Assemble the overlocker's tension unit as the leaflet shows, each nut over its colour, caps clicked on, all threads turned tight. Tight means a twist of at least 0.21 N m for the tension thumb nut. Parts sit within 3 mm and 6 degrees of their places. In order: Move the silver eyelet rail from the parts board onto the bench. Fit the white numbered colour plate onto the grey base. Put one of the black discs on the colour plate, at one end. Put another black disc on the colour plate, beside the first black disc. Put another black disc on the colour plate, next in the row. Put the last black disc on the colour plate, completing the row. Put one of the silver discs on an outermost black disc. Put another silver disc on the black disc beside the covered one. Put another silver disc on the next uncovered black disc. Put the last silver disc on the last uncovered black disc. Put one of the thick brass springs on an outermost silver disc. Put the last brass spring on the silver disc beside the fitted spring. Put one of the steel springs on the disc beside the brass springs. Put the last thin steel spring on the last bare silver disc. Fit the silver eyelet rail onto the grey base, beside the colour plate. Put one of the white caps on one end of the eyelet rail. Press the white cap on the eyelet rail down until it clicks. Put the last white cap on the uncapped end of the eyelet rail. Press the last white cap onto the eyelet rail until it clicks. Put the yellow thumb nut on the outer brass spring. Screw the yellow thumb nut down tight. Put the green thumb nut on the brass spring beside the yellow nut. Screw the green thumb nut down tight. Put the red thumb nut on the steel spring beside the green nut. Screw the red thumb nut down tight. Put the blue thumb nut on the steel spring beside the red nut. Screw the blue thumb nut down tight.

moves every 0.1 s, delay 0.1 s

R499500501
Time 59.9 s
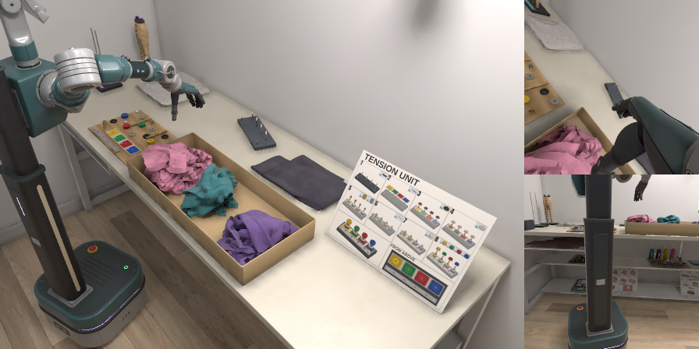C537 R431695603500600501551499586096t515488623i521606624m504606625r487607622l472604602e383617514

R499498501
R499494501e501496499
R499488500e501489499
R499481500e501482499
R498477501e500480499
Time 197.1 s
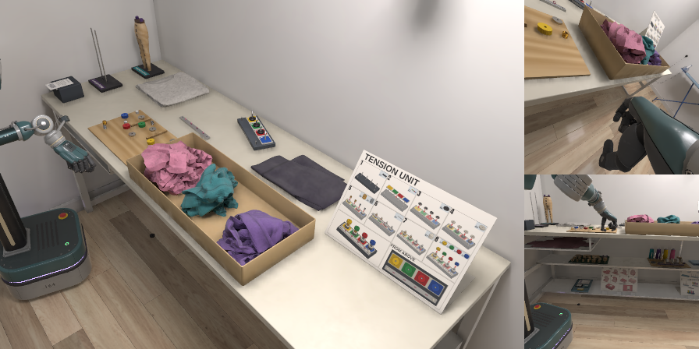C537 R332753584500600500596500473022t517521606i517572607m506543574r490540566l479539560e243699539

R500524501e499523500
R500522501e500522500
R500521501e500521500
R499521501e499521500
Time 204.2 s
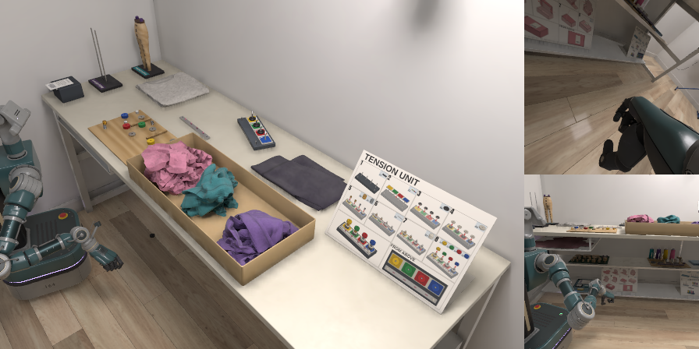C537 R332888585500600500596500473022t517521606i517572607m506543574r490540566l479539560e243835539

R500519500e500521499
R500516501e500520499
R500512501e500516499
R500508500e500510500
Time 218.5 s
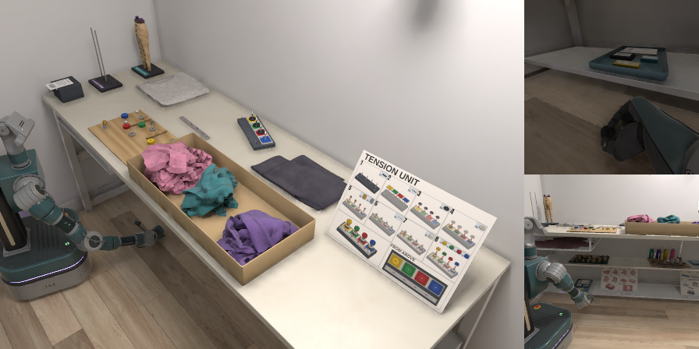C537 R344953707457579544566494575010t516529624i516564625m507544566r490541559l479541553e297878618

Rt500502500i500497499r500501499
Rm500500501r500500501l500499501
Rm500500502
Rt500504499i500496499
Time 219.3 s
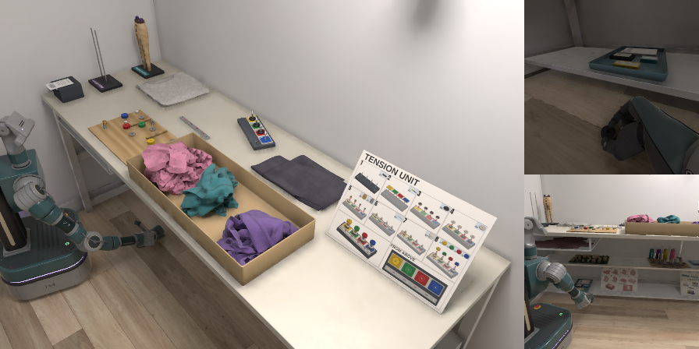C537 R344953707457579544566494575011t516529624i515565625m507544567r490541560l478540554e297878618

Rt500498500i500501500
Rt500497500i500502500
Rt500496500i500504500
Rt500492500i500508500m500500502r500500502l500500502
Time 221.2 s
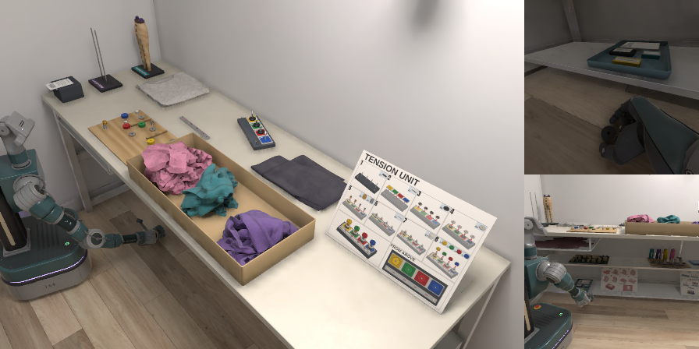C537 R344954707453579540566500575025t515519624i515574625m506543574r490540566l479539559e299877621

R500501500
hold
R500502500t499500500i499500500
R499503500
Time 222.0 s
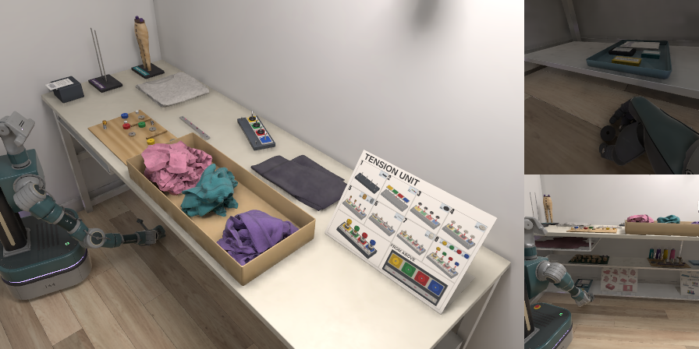C537 R344954707453579541566500575025t515519624i515575625m506543574r490540566l479539559e299877621

hold
hold
R499498500497500497500
R498495501495500494500
R498494502493500492500
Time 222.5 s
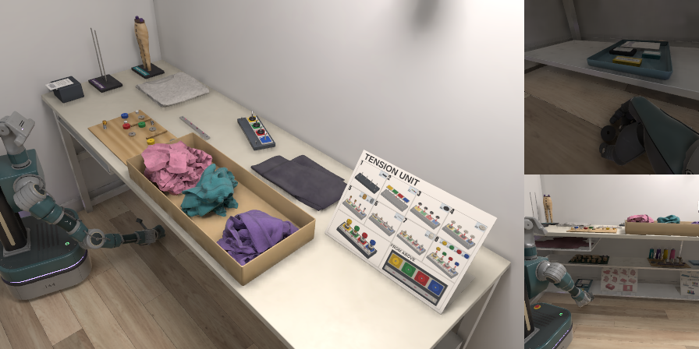C537 R344953707456582538566500575025t515519624i515575625m506543574r490540566l479539559e299877619

R498494502493500492500
R498495502492500491500
R497495502492500491500
R497495503492500491500
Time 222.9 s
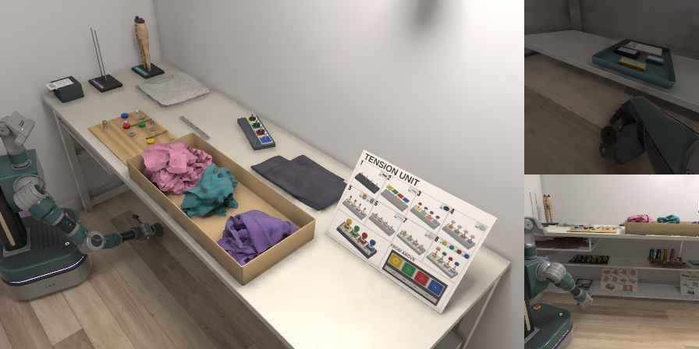C537 R344952708467590528566500575025t515519624i515575625m506543574r490540566l479539559e301876614

R498495502492500491500
R498496502493500492500
R498496501494500493500
hold
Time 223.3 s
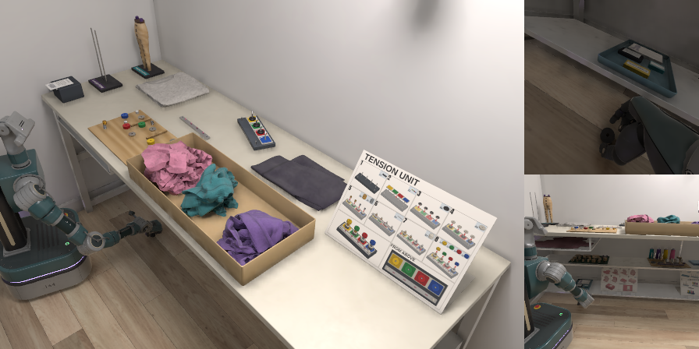C537 R343950708477595519566500575025t515519624i515575625m506543574r490540566l479539559e301876612

R500499500499500498500
hold
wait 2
Rt500497501i500504501
Rt500487502i500515502
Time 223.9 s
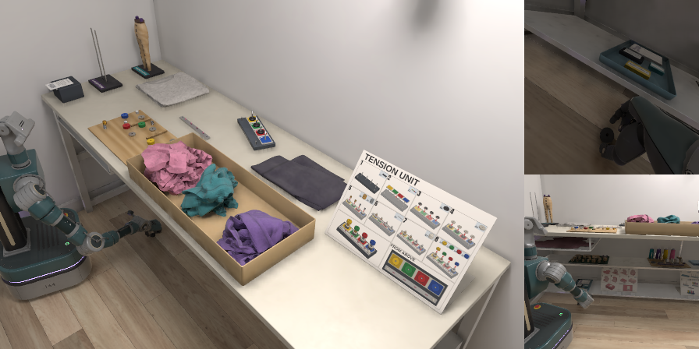C537 R343950708479596519566500575026t515519625i515575626m506543574r490540566l479539559e300876612

Rt500477500i500523500
Rt501474498i501522498
Rt501480497i501517497
Rt500489498
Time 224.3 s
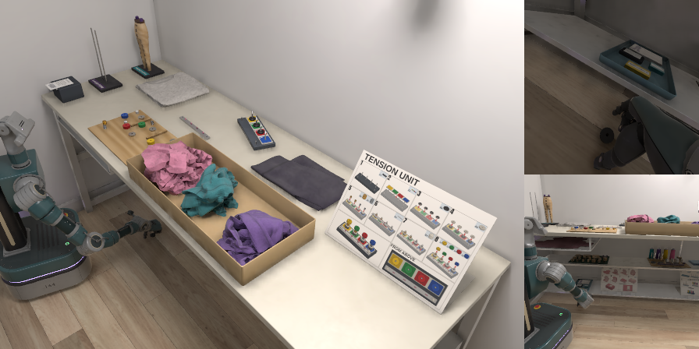C537 R343950708479596519566500575067t515491624i515602625m506543574r490540566l479539559e300876612

R500499500
hold
hold
Rt500509501i500496501
Rt500515501i500490501
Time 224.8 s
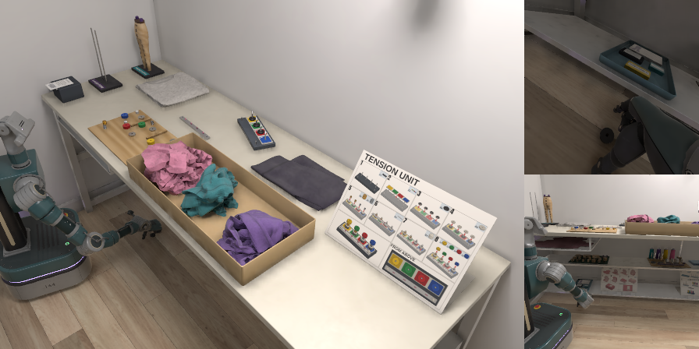C537 R343950708479596519566500575069t515489623i515603625m506543574r490540566l479539559e300876612

Rt500515499i499488500
Rt500512494
Rt500512487i500491491
Rt501511484i501488483
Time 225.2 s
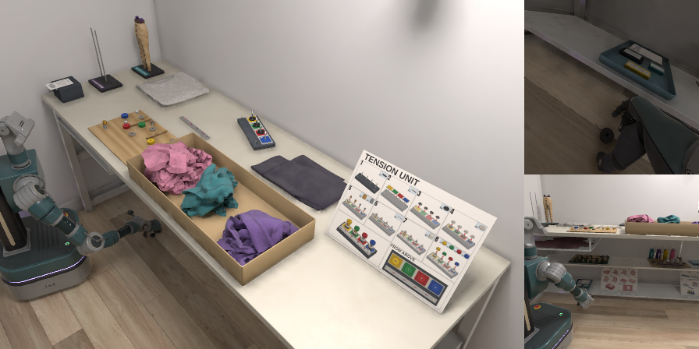C537 R343950708479596519566500575042t515509618i515588624m506543574r490540566l479539559e300876612

Rt501510488i501489484
Rt500505494i501491490
Rt500503498i501497497
Rt500504500i500496500
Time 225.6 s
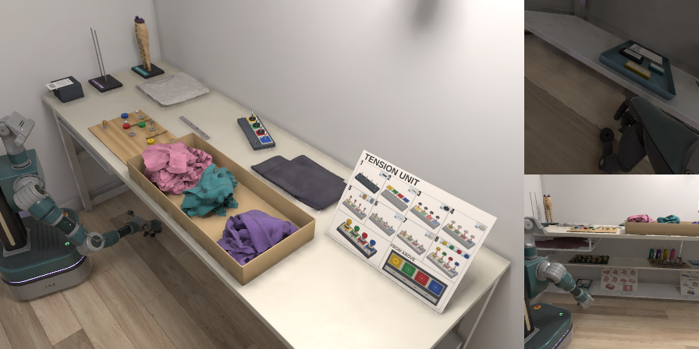C537 R343950708479596519566500575026t516518607i516575607m506543574r490540566l479539559e300876612

Rt500502500i500499500
Rt500499500
Rt500499500i500499500
Rt500502499i500496499m500500498r500500499l500500499
Rt500502500i500499500m501500500r500500501l500500501
Ri500498499m500500499r500500499l501500500
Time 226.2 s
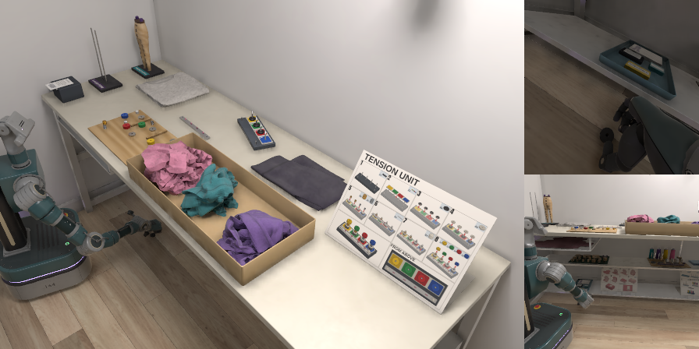C537 R343950708479596519566500575022t516520606i517572607m506544573r490540566l479539559e300876612

R500501500i500501500m500500501r500500501l500500501
R500504500
R500507500
R500508500
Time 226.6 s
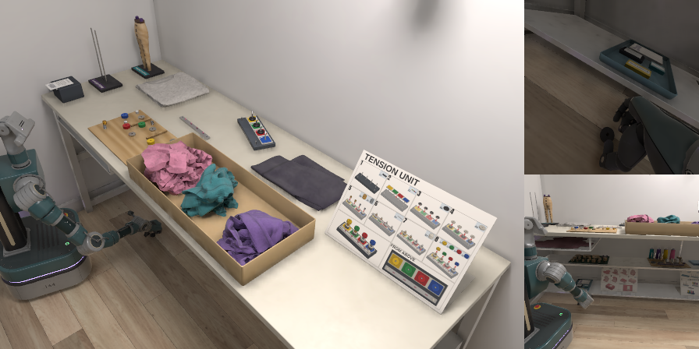C537 R343952708479596519566500575022t516521607i517572607m506543574r490540566l478539560e300876613

R500508500
R500507500
R500506500
hold
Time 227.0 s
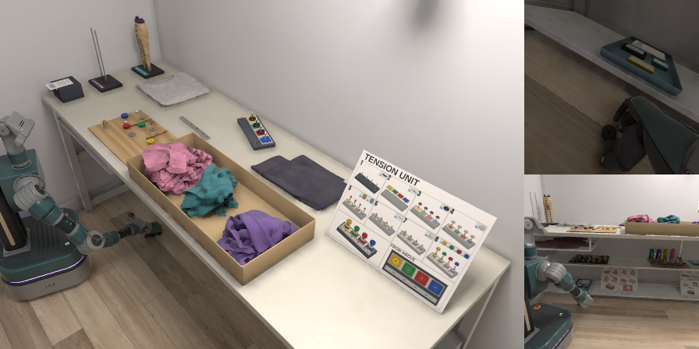C537 R343955708479596519566500575022t516521607i517572607m506543574r490540567l478539560e300876615

R499501500
hold
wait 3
R500501500
R500502501
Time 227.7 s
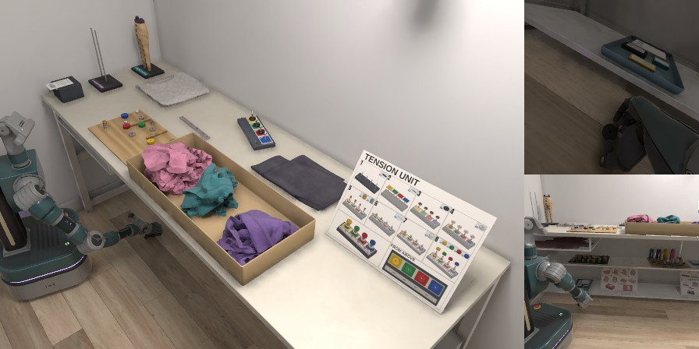C537 R343955708479596519566500575022t516521607i517572607m506543574r490540567l478539560e300877615

R500503501
R500504501
R500505500
R500505500
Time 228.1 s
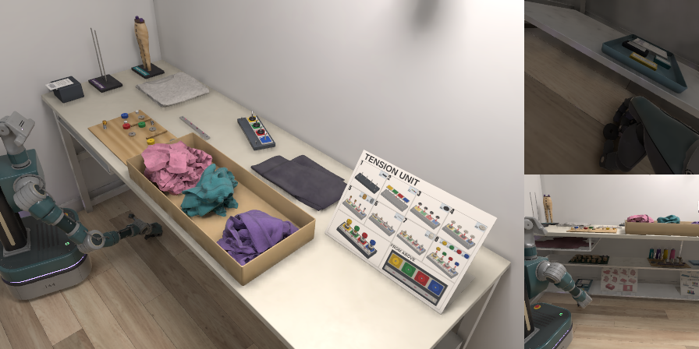C537 R343957709479596519566500575022t516521607i517572607m506543574r490540567l478539560e299877616

R499505499
R499505499
R499505500
R500499500
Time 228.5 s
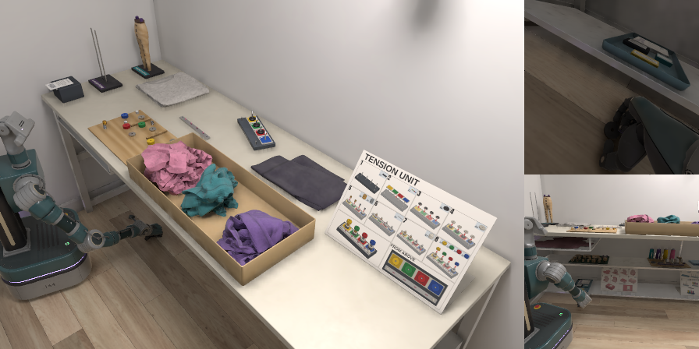C537 R343958708479596519566500575022t517521606i517572607m506543574r490540567l478539560e299877617

Rt500500501
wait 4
R499501500t501504500i500498501
R499502500t500503499i500498500m500500499r500500499l501500499
Rt501506499i501495499m500500497r500500497l501500497
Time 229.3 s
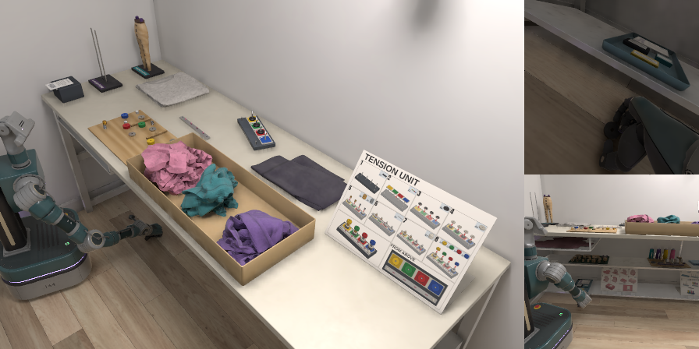C537 R343958708479596519566500575020t517522606i517571608m506543574r490540566l479539560e299877617

Rt501508498i501493498
Rm500500497r500500497l501500497
Rt500507499m500500497r500500497l501500497
Ri501496499m500500497r500500497
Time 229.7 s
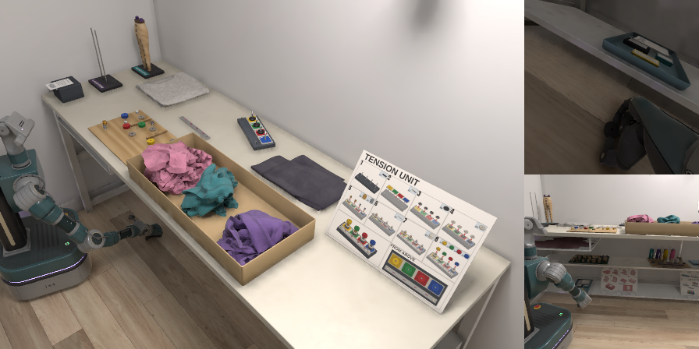C537 R343959708479596518566500575015t517526605i517567607m506544570r490540563l479539556e299877617

Ri501495499m500500497r500500497l500500498
Rt500507498i501494498m500500497r500500497l500500498
Rm500500497l500500498
Ri501494498m500500497r500501497l500501498
hold
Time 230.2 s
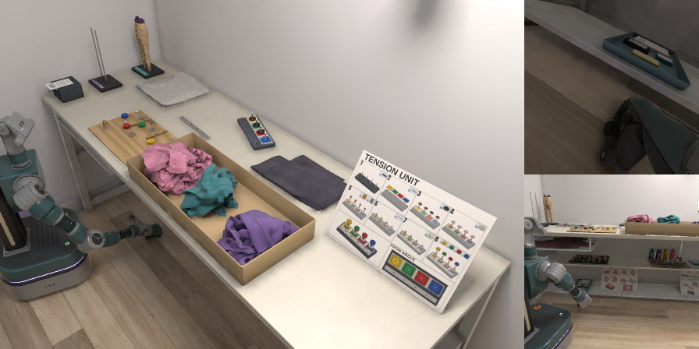C537 R343959708479596518566500575014t517527606i517567607m506544566r491540559l479539553e299877617

Rm500501498l500501499
R500500500m500501498r499501499l500501499
R500498500
R500497500
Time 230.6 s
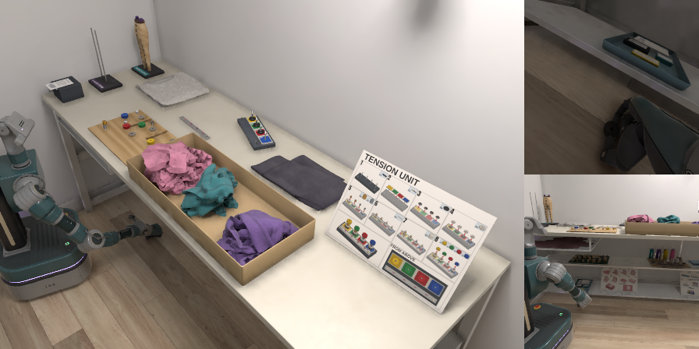C537 R343958708479596518566500575014t517527606i518567607m506545563r490541557l478541551e299877617

R500496500t500505499r500502499l500501499
R500495500t500503499i500496499
R500496500t500502499i500497499m500500501r500501500l500500501
R500497500m500500502r500500502
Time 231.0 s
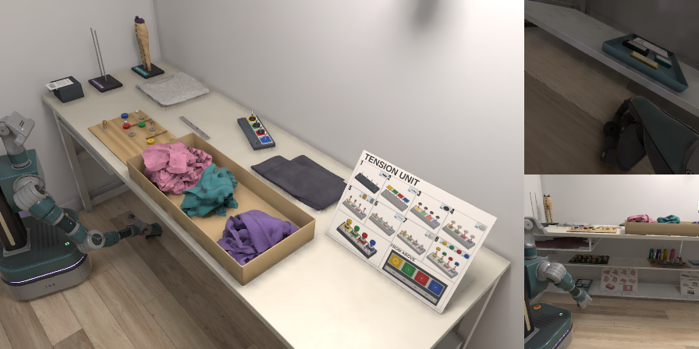C537 R343957709479596519566500575015t517527606i517568607m506545563r490543556l478542551e299877616

Rr500499502l501499502
Rm500500502
hold
hold
Re505497500
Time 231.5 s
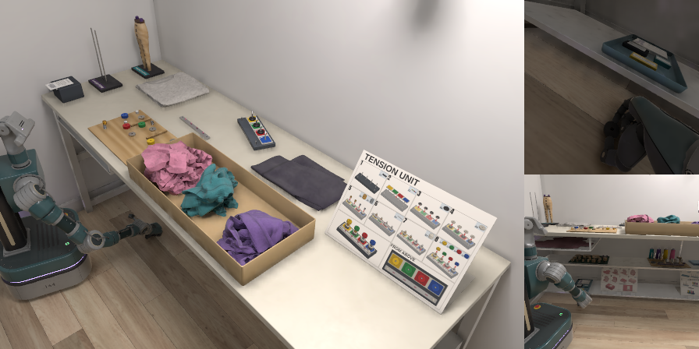C537 R343957708479596519566500575015t517527606i517568607m506545565r490542558l479541553e299877616

Re509494499
Re511492499
R499499500497499497500
R497499499492499492500
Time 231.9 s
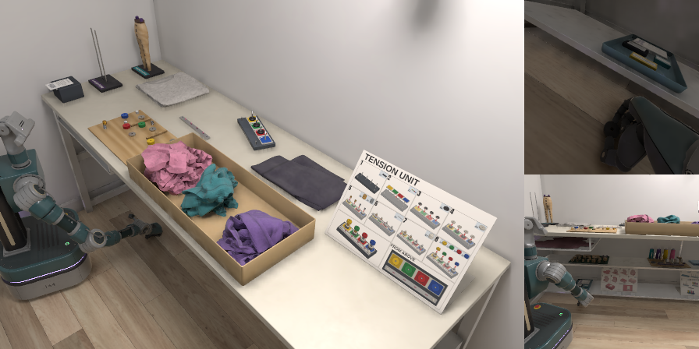C537 R343957708480597517566500576015t517527606i517568607m506545566r490542558l479541553e303874615

R496498499489500488500
R496498499488500486500
R497498498488500485500
R497498498487500485500
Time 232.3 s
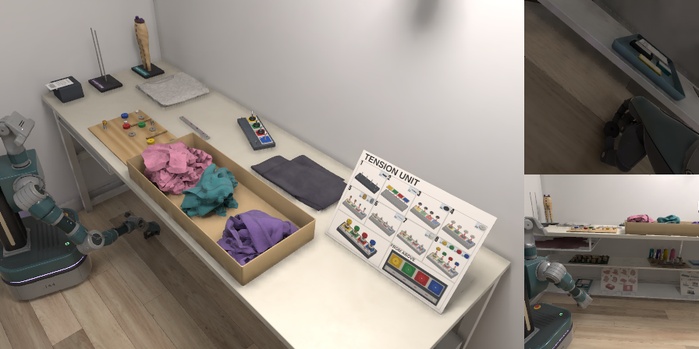C537 R342956707498600501565500576015t517527606i517568607m506545566r490542558l479541553e298878616

R498497498487500485500t501504499i501495498
R497498499488500486500m500500499r500501499l500500499
R497498498488500486500m500500498l500501499e494503510
R496498499487500486500t500503499i501497499m500500499
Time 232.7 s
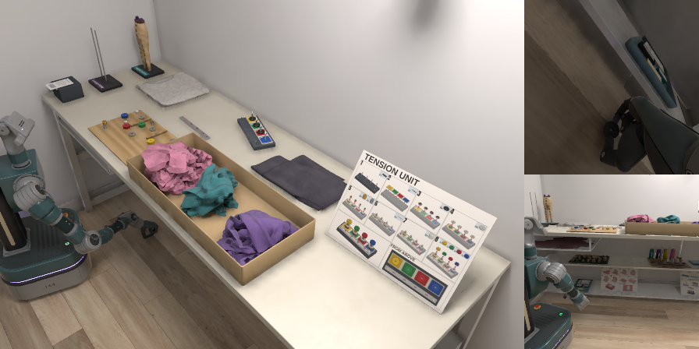C537 R342955706518597484566500575015t518526606i517567607m506545565r490543557l478541552e294880620

R497498499487500485500i500497499l500500501
R496499498487500486500m500500501r500499501
R496500498488500486500
R496500499488499486500
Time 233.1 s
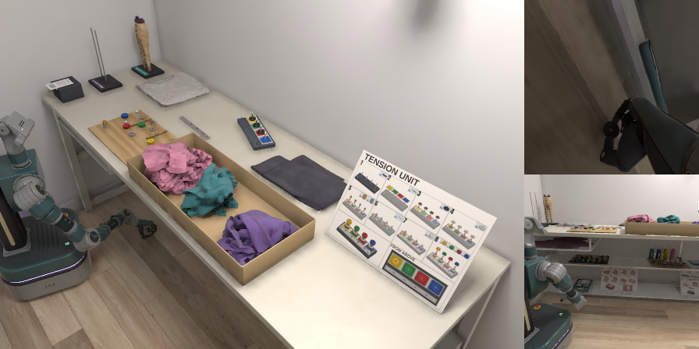C537 R342954704536587468566500575015t517526606i517568607m506545565r490542558l478541553e291881625

R496500498487500486500m500500501
R497500498487500486500
R496500499488500486500
R497500498488500486500e494498521
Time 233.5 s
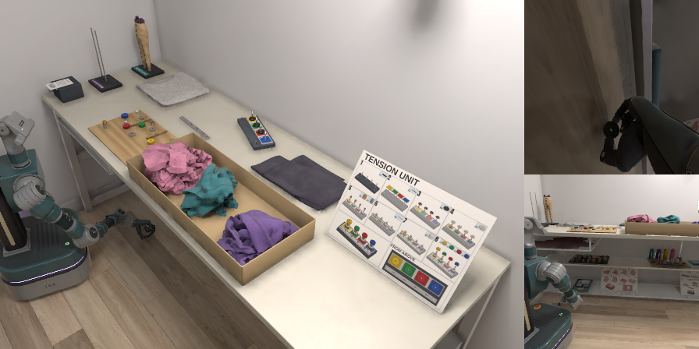C537 R341954703552572454566500575015t517526606i517568607m506545566r490542558l478541553e287882633

R497499499490500488500
hold
hold
hold
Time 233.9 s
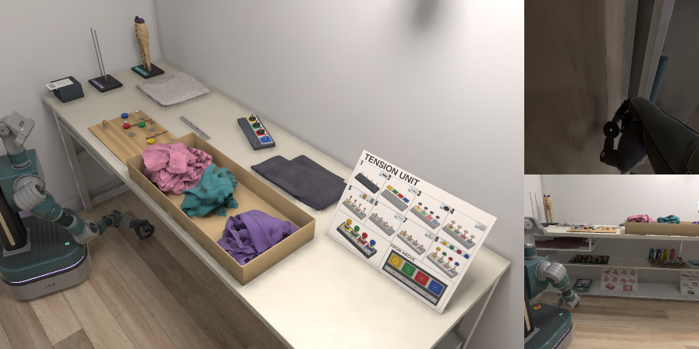C537 R340954703559562448566500575015t517526606i517568607m506545566r490542558l478541553e286881637

hold
R500500500
R500501500e505497501
Re506496502
R501501500
R500502500
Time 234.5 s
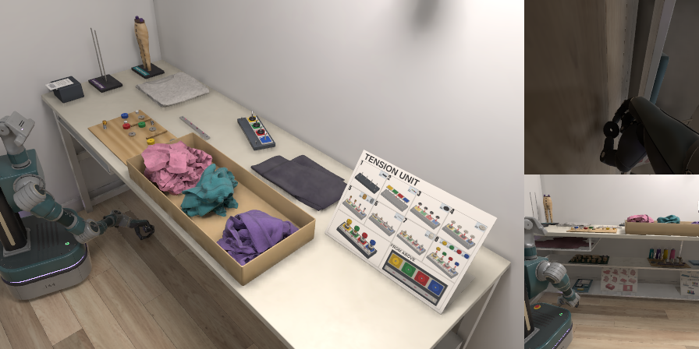C537 R340954703559562448566500575015t517526606i517568607m506545566r490542558l478541553e287880638

R499502500
R500500500
R500499500
hold
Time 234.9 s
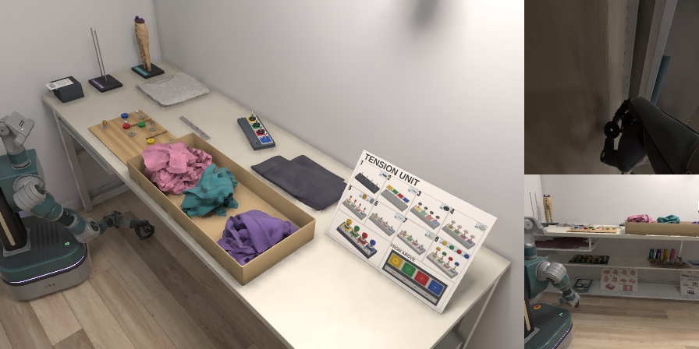C537 R340954703559562448566500575015t517526606i517568607m506545566r490542558l478541553e287880638

hold
hold
hold
R499500500
R498500501
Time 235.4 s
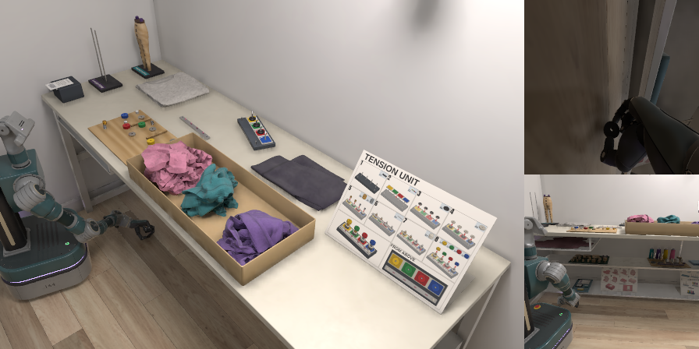C537 R340954703559562448566500575015t517526606i517568607m506545566r490542558l478541553e287880638

hold
R498500502e502498503
R497500502e504497504
R497500502e504497504
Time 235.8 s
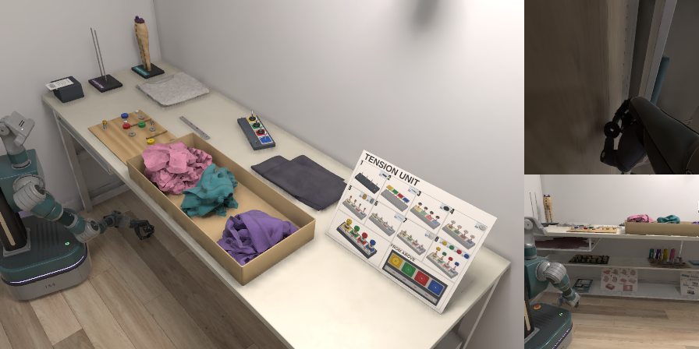C537 R340954703559562448566500575015t517526606i517568607m506545566r490542558l478541553e288879639

R498500502
R498500502
R498500502
R498501501
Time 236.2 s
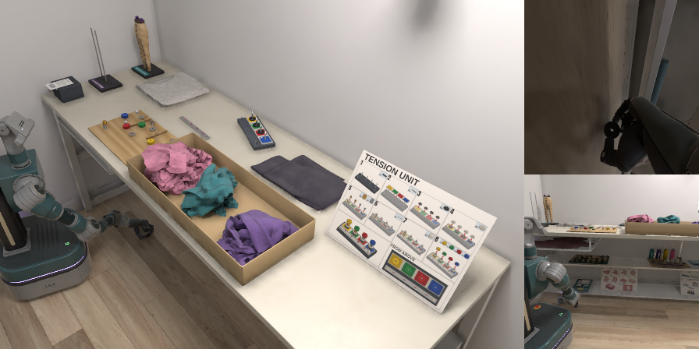C537 R339954704559562448566500575015t517526606i517568607m506545566r490542558l478541553e288879640

hold
R499500500
Rt500503499i501496499
Rt500504499i501495499m500500499r500501499
